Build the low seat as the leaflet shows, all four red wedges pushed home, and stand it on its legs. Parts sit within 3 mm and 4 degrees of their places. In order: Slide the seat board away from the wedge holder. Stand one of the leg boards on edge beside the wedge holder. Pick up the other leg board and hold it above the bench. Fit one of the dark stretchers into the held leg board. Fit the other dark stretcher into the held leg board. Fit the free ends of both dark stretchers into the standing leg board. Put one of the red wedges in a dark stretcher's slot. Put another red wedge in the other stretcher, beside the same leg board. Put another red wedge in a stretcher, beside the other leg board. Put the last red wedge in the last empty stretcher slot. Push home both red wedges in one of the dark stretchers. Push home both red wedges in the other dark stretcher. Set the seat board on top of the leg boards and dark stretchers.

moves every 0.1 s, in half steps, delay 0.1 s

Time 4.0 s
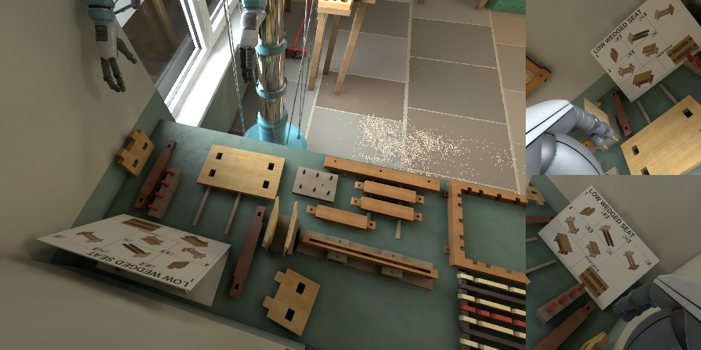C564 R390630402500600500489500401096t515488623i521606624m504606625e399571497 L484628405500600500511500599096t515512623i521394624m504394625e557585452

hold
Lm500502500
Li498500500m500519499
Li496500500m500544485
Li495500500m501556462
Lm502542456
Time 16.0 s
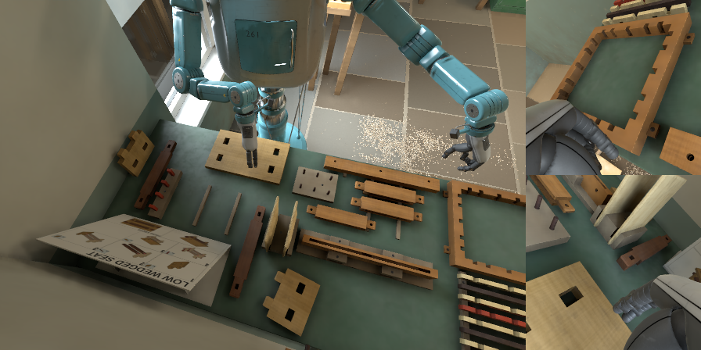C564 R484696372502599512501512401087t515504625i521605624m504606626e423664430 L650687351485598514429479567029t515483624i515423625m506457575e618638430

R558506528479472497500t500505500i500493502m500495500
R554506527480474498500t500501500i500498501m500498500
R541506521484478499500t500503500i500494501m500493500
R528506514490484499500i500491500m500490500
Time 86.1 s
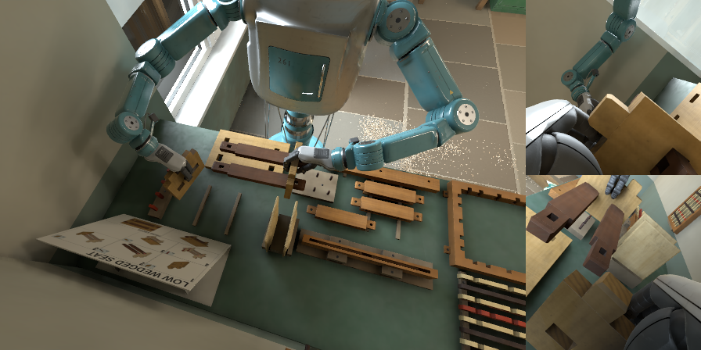C564 R427677342500600500588500453015t515531624i521561626m504561626e407631421 L516671339452588497586546477018t515471625i522438625m504438625e624643361

R541474577496470499500t501512497i499493498m501495498
R544478564497474500500t500511497i500493498
R547484543499480499500i500494498
R550490516 Lt504481495i499507498m500508497
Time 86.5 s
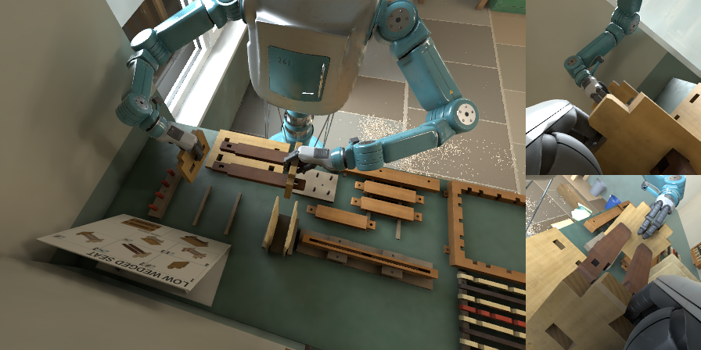C564 R435672356500600496596499472015t516531625i521561625m505561626e402631431 L516670339452588497586546477018t515471625i522438625m504438625e624643361

R549496496
R545500489t500511497
R535498491
R518498495
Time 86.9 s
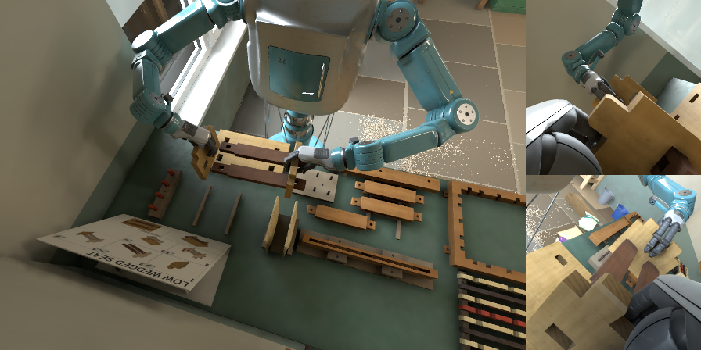C564 R444671358501600497597499476015t516531625i521561625m505561626e403632429 L516670339452588497586546477018t516471625i521438625m504438625e624643361

Rt501510497
hold
Lt501481495
R500498500500498500500
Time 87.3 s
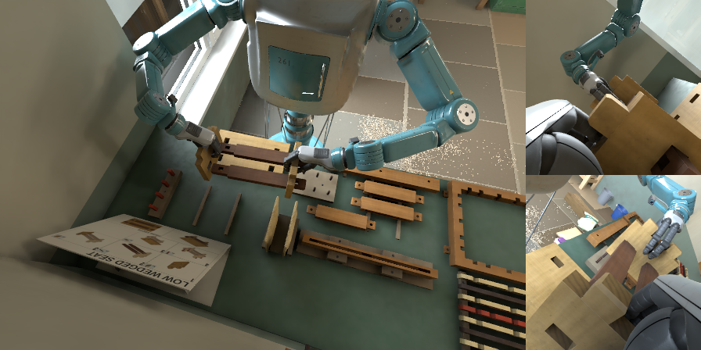C564 R448671357501600497597498476015t516530624i521561625m505561626e404632428 L516670339452588497586546477018t517471625i521438625m504438625e624643361

R503496494499496501500
R505494488500494503500
R505496488500494503500
R504498490500496503500
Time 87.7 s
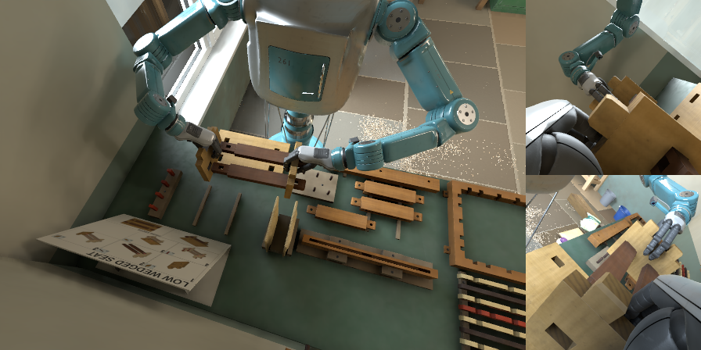C564 R448671356500600496597499478015t516530624i521561625m505561626e405632426 L516670339452588497586546477018t516471625i521438625m504438626e624643361

hold
hold
hold
R504498504497502500500
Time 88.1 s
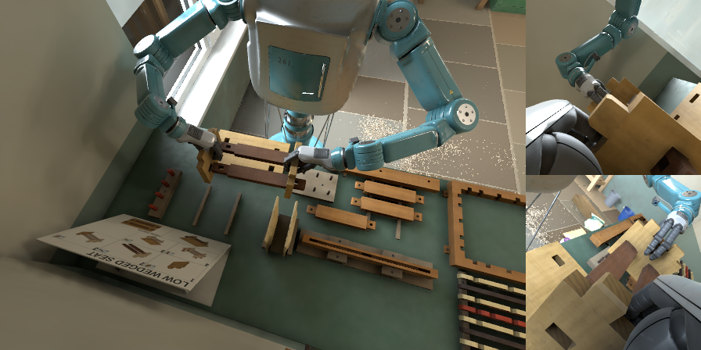C564 R449670354499600497598501480015t516530624i521561625m505561626e405632424 L516670339452588497586546477018t516471625i521438625m504438626e624643361

R509498508
R510498507
R510498501
R513500498
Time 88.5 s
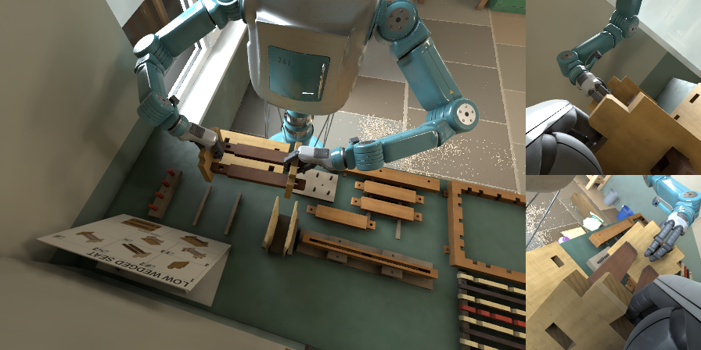C564 R450670355499600495598500479015t516530624i521561625m505561626e405632425 L516670339452588497586546477018t516471625i521438625m504438626e624643361

R514500496
R510498498
hold
hold
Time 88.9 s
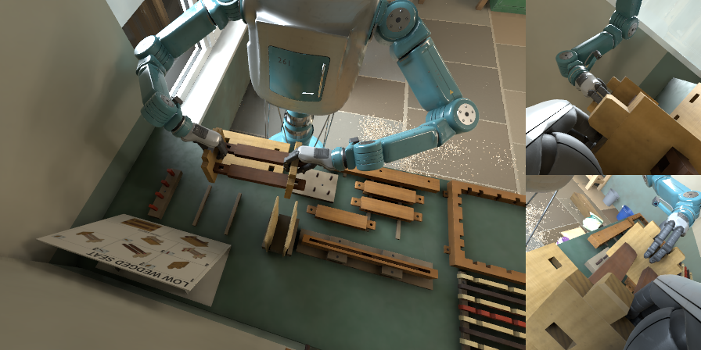C564 R452671354499600495598500479015t516530624i521561625m505561626e406633424 L516670339452588497586546477018t516471625i521438625m504438626e624643361

hold
R514498499499500501500t500515496i500492498m500495498
R528498496497500500500t500517495i500491497m500494497e502496491
R534500493497500500500
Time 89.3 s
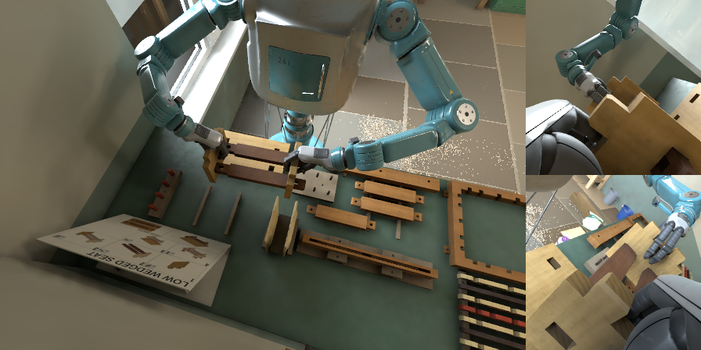C564 R454670354498600495598501479015t516531624i521561625m505561626e406633424 L516670339452588497586546477018t516471625i521438625m504438626e624643361

R532500491i499490496m500493497
R534500493497500500500t501516495
R532498494
R528498496 Lt501481494
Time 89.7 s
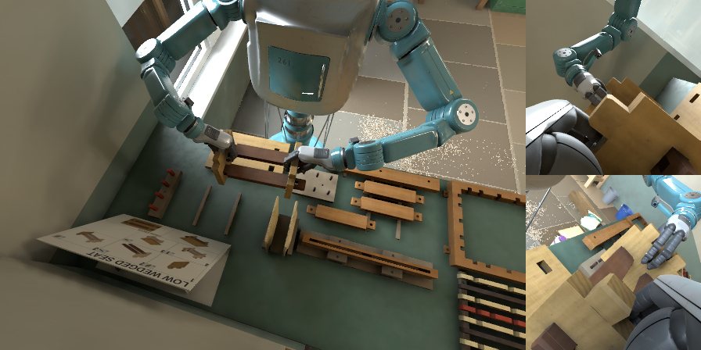C564 R460671352498600493598500479015t515531624i521561625m504561625e408633421 L516670339452588497586546477018t516471625i521438625m504438626e624643361

R522498496
hold
hold
hold
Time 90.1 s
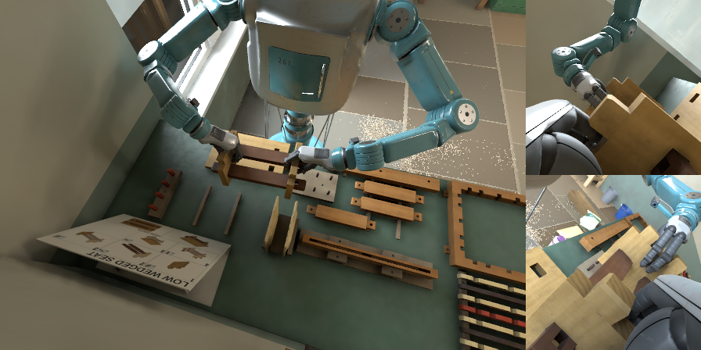C564 R465671351498600493598500479015t516530624i521560625m504560625e409633419 L516670339452588497586546477018t515471625i521438625m504438626e624643361

R475502504497500500500 L469500507498502493500
R447506508497502500500 L438504509496504483500
R421510512500504500500 L413506510493504478500
R413510510 L404510508495502476500
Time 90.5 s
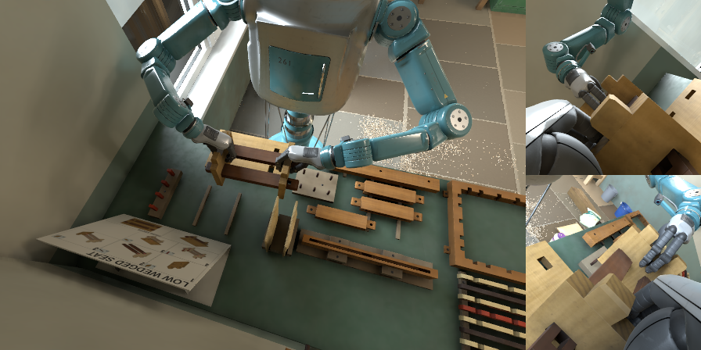C564 R459672352498600492598501478015t516530624i521560625m504560625e407633422 L510671340458590497588540476017t515471625i521439625m504438625e618643357

R411516500500502500500 L404514496493502478500
R413522489 L406520485493502478500
R418530474500502500500 L411528473492500476500
R426532463 L419532464493500478500
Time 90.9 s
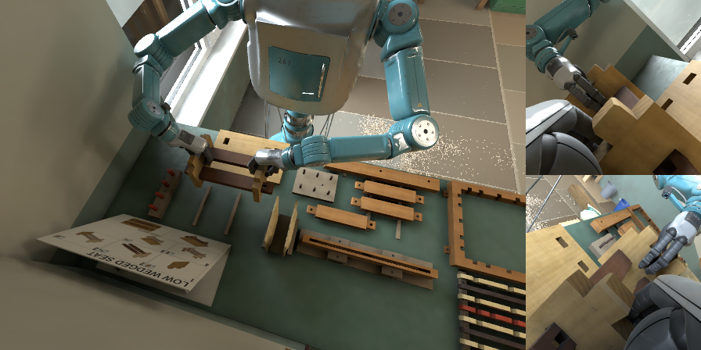C564 R438677352498600492597500476015t516530624i521560625m504560625e404633427 L488676338476597493594521472016t515470625i521439625m504439625e594643348

R436532458 L430532461495500487500
R444528460 L443530462
R460520469 L459524471
R473512479 L472514480
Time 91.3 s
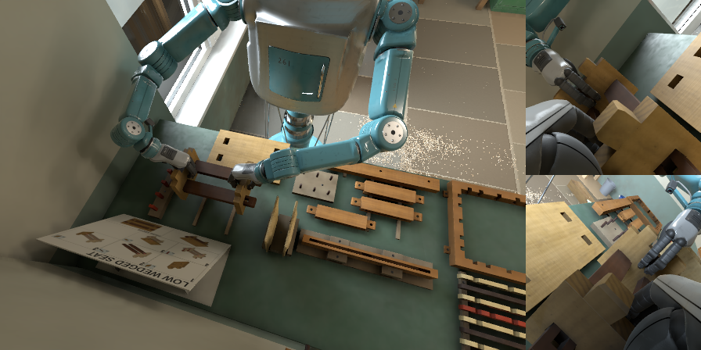C564 R425684344498600493597500476015t516530624i521560625m504560625e409634420 L475683330485598490595512472015t515470625i521439625m504440625e573641347

R487504488 L487504491
L494500497
hold
hold
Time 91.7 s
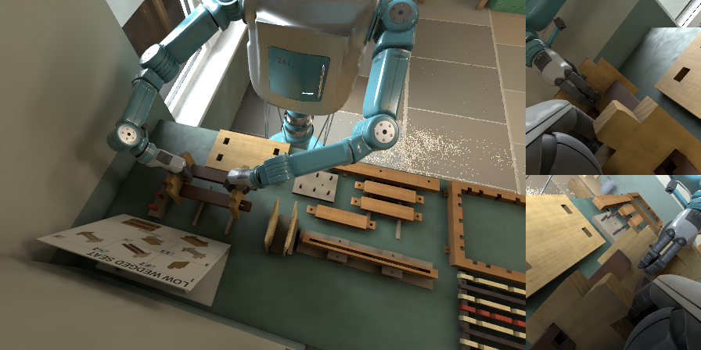C564 R422685341498600493597501476015t516530625i521560625m504560625e411634416 L472685328484598490595512472015t515470625i521440625m504440625e568641348

R500518497504500496500 L499516499504500496500
R497538494507500493500 L496534496508500494500
R498542496 L496536496
R501530499e509502487 L499528499
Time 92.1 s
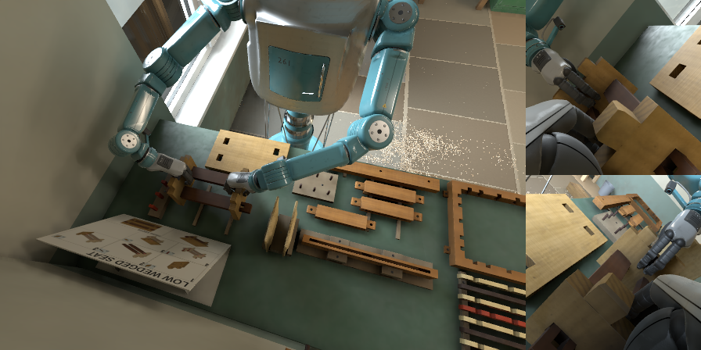C564 R422690341500600495597499476015t516530624i521560625m504560625e413635413 L472689327487599493595511472015t515470625i521439625m504440625e565642349

R503518500500500500500t501517495i500492498 L500520503
R503512500 L500514503
R503508500 L500508500
hold
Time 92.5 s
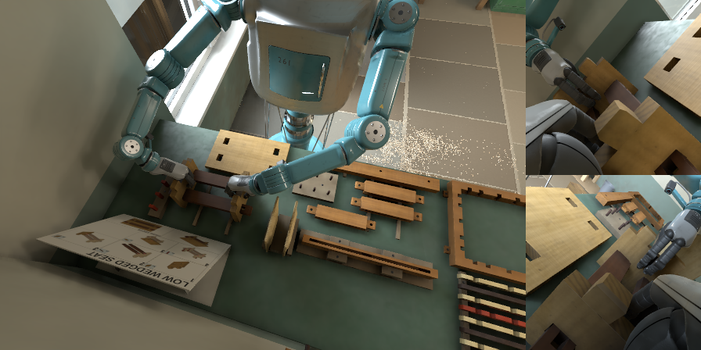C564 R422696341501600496597498476015t516530625i521560625m504560625e415636412 L471694327487599493595511472015t515470625i521440625m504440625e564644351

hold
R501498501t501513496i499494498m500496498 L499500501500500497500t501486496i500504499m500504498
Rt500504499i500498499m500499499 Lt500495499i500501500m500501500
R501498499t500499500i500501500m500501500 Lt500501500i500499500m500499500
R501498499t500499500i500502500 Lt500501500i500499500m500499500
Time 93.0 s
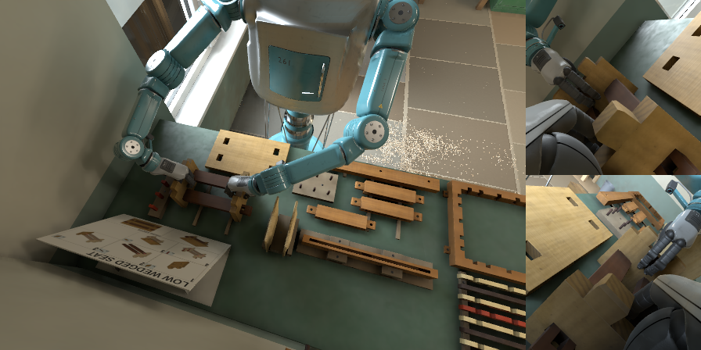C564 R422696341501600496597498476015t516530625i521560625m504560625e415636412 L471695327488599493595510472015t515470625i521439625m504439625e563644351

Rt500499500i500502500m500502500 Lt500501500i500498500m500498500
Rt500499500i500503500m500503500 Lt500502500i500497500m500497500
Rt500496499i500506500m500507500 Lt500505499i500494500m500494500
Rt500490499i500511500m500512500 Lt500511499i500489500m500489500
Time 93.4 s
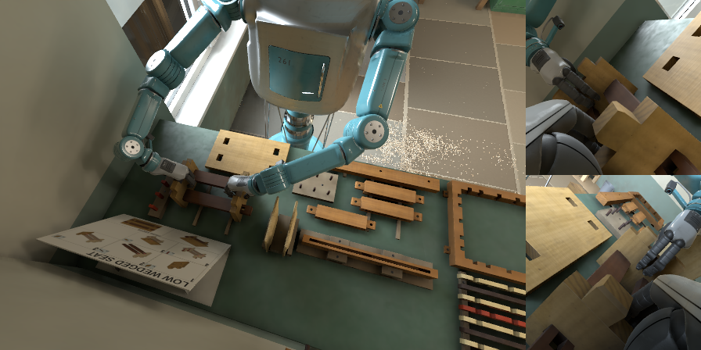C564 R422696341501600496597498476021t516527625i521563625m504562625e416636411 L471695327488599493596510472021t515473625i521437625m504437625e563643351

Ri500510500 Lt500509499i500489500m500489500
Rt499495500 Lt500506500
hold
Rt500501500
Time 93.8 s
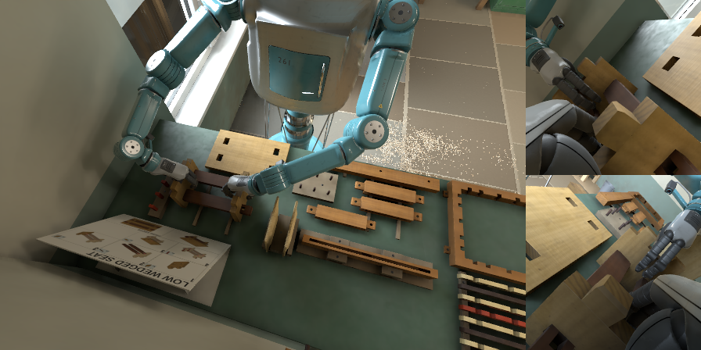C564 R422696341501600496597498476040t516518624i521573625m504574625e416636411 L471695327488599493596510472042t515482624i521426625m504426625e563643351

R500496500t500501500 L500496500
R500476500 L500476500t500499500
R500452500 L500452500e509476484
R500432500 L500432500e510466480
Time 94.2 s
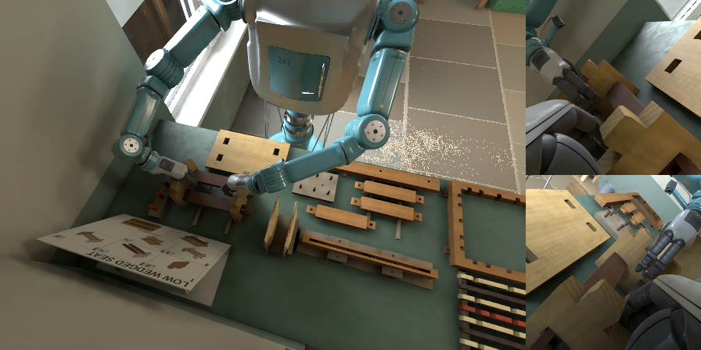C564 R422692341501600496597498476040t515519624i521574625m504574625e415636412 L471691327488599493596510472043t515483624i521425625m504425625e564643350

R500426500 L501426499e508464483
R500432500 L500432500
R500446500 L501446501
R500462500 L500464500
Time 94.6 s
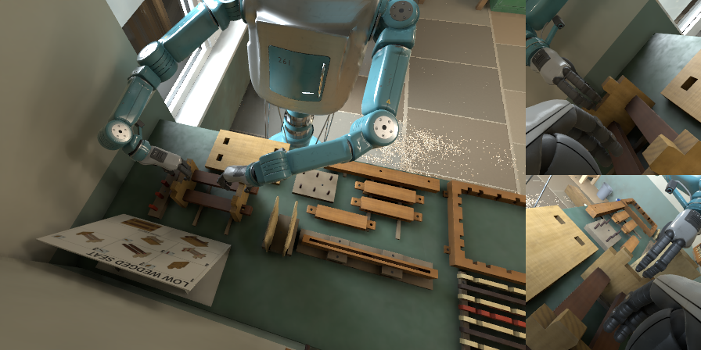C564 R422678341500600496597499476040t515519624i521574625m504574625e411630414 L471676327488599493596510472042t515482624i521425625m504425625e565636347

R500476500 L500476500
R500488500 L500488500
L500496500
hold
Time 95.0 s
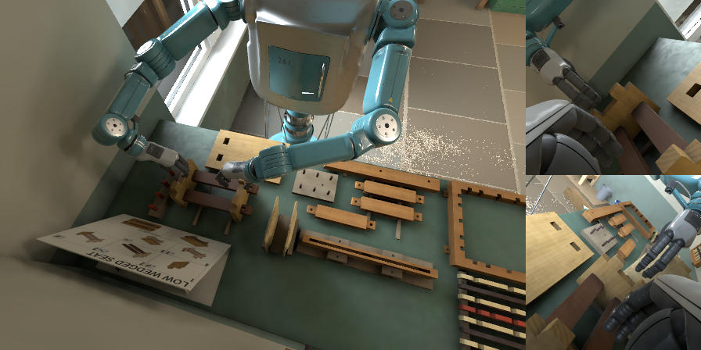C564 R422673341501600496597498476040t515519624i521574625m504574625e411628414 L471672327488599493596510472042t515482624i521425625m504425625e566633346

hold
Rt500499500i500502500
Rt500493502i499510502m500492497
Rt500482502i497518502m500478480
Rt500474499i495525499m501471460
Rt500476497i495521496m502479455
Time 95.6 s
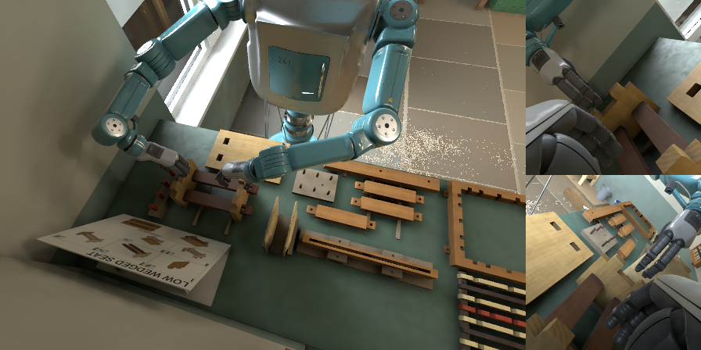C564 R422673341501600496597498476048t515511626i520584627m504564620e411628414 L471672327488599493596510472042t515482624i521425625m504425625e565633346

Rt500485497m501492471
hold
Rm500500496
Ri500501500
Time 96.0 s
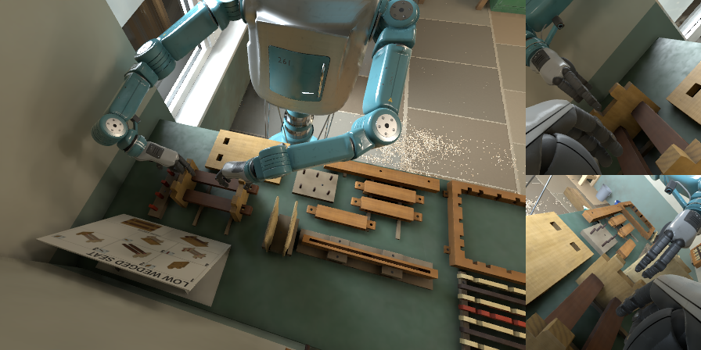C564 R422673341501600496597498476071t515488623i516605624m506544576e411628414 L471672327488599493596510472042t515482624i521425625m504425625e565633346

R500500500501504501500 L506500500
R493498493499514504500 L530498500500492500500
R484496488497526506500 L559494500500484500500
R481494485496534507500 L586492500500480500500
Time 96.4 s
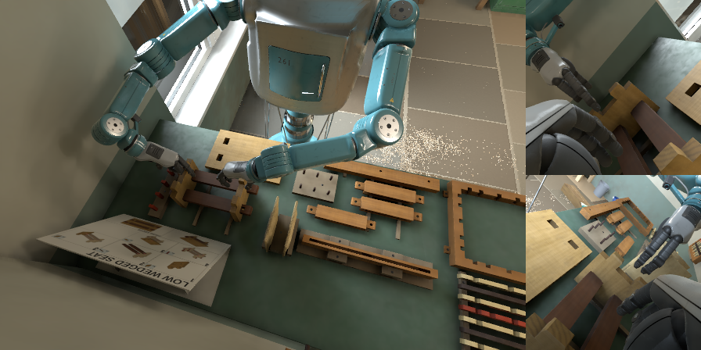C564 R421673341500600496596499474072t515488623i516606623m506544574e410628414 L472672327488599493596510473042t515482624i521425625m504425625e569634345

R482494484493536507500 L599490501500478500500
R479496484495536509500 L603490502500476500500e613496503
R478496483496536507500 L603490502500474500500
R478496483496536507500 L605490500501476499500
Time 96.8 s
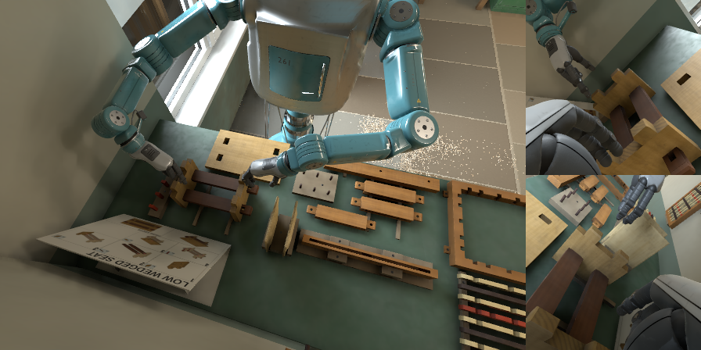C564 R417672337492599494585503448072t515488623i516606623m506544574e407628419 L494670327489599490599510490042t515482624i521425625m504425625e591635344

R479498484495536509500 L605490500503476500500
R479500484495536509500 L602490501501476501500
R481504483495536509500t500502501i499491502e492492512 L598492502501476499500
R481506483496536507500t500508501i500485502 L586492500501480499500
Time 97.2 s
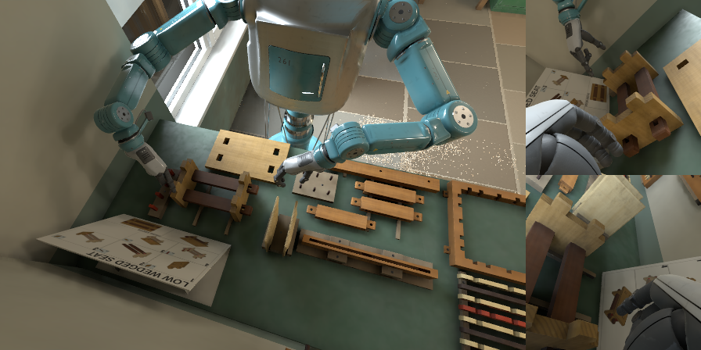C564 R412671333485599494568506427072t515488623i516606623m506544574e405628422 L517668327491599489599510509042t515482624i521425625m504425625e614633350

R478506483496536507500t500512501i500483501 L571494499501484499500
R478508483495536509500t500513501i500487500 L551496500500488500500
R479510481495536509500t500510501i500488500 L531498501500492500500
R481514483496536507500t500505499i500487500 L514498499
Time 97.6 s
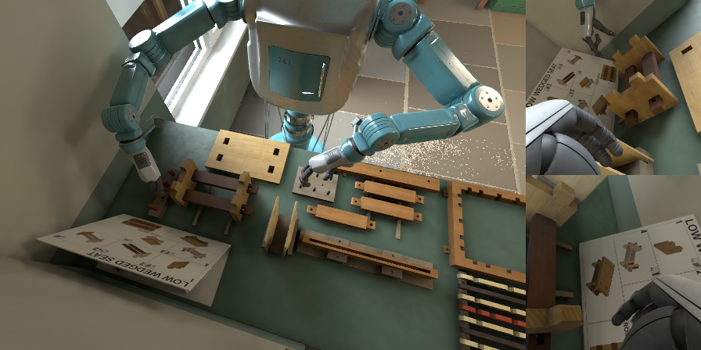C564 R407673329477597496545507411052t515498625i515588625m506544574e405627423 L532666328492599488597510522042t515482624i521425625m504425625e628629357

R481516483496536507500t500503498i500488500
R478516483495536509500t500507499i500488500 L501500499
R479516481495536509500t500510500i500490500
R479516481495536509500t500511500i500495500
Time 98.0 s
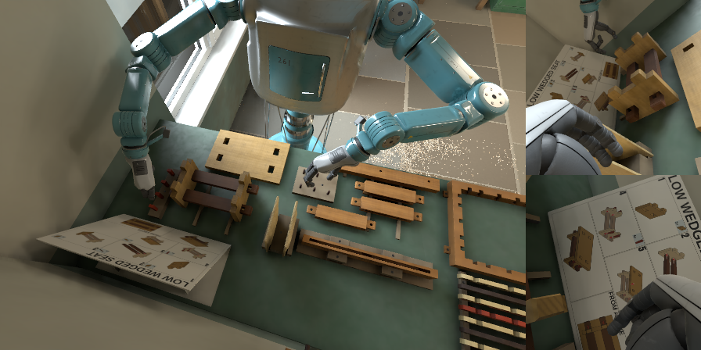C564 R402676326471596500519506402037t515506624i515573625m506544574e406628420 L534666328493599488597510523042t515482624i521425625m504425625e630628359

R479516481495536509500t500511500i500496500
R481518483496536507500t500511500
R479522484496536507500t500511500
R481536485496532507500t500502499i500496499
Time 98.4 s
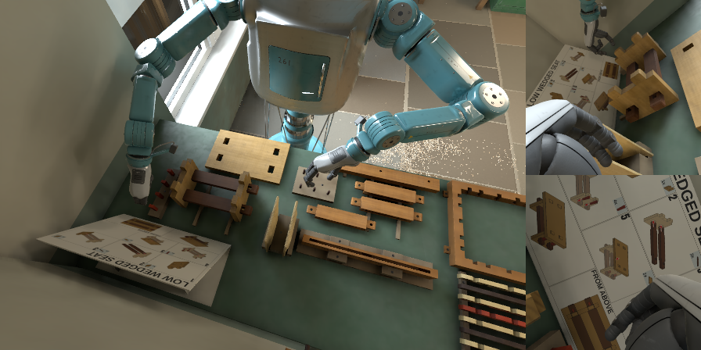C564 R397680322467594505492503400021t515519625i516567626m506544574e410630415 L534666328493599488597510523042t515482624i521425625m504425625e630628359

R487546488496524507500t500506499i500492498m500500498
R493546493497514503500t500503500i499500500m501500500
R497536497t500506499i500497499
R499520499t500500501i500504501m500500501
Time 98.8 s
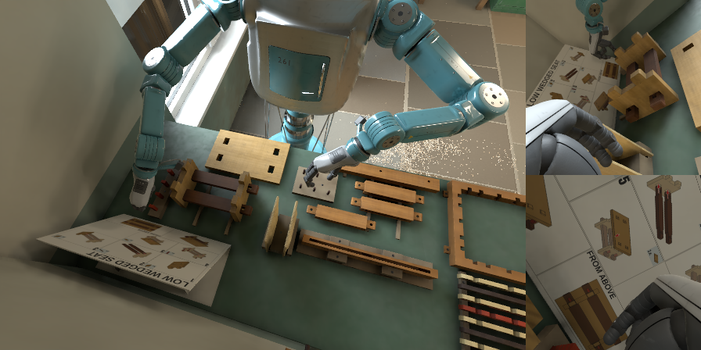C564 R394688320464593510474500403011t515526624i515562624m506544573e415634411 L534666327493599488597510523042t515482624i521425625m504425625e630628359

Rt500500501
Rt500499501
hold
R500502500
R500520500500502503500
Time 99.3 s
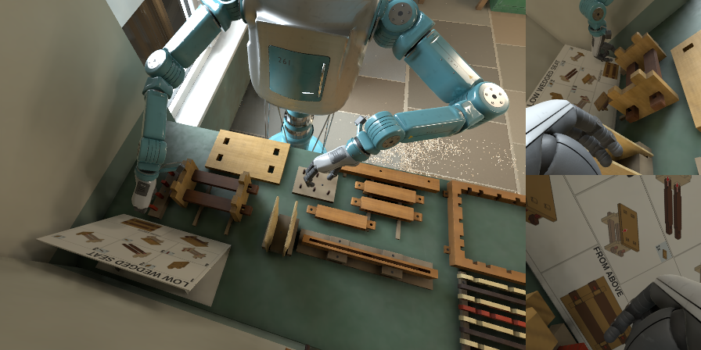C564 R394691319464593509474500403012t515527625i516565625m506544574e416635410 L534666328493599488597510523042t515482624i521425625m504425625e630628359

R500540500e510510492
R500542500
R500530500
R500516500
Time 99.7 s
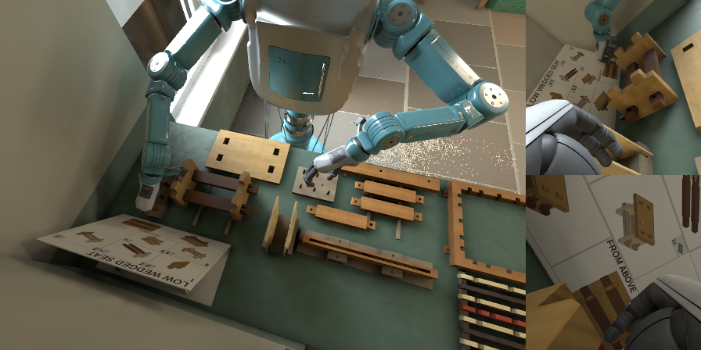C564 R394697319463592510473500404012t515527625i516565625m506544574e418637409 L534666328493599488597510523042t515482624i521425625m504425625e630629358

R500506500
hold
Rt500505500i500498500
Rt500507499i500496500
